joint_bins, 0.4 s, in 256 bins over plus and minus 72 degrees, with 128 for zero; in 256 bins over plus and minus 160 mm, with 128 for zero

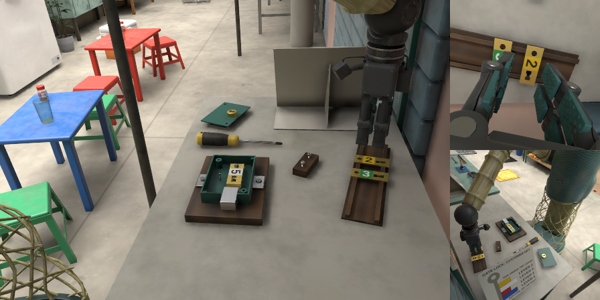R joints 115 -4 15 58 -14 -59 50, 962 -57 889, -1 0 -100, 54 84 -1, 38. Torso joints 612. Camera 638 -699 1276, 4 85 -52, 99 -10 -8

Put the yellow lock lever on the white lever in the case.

121 128 128 120 127 126 121 86 128
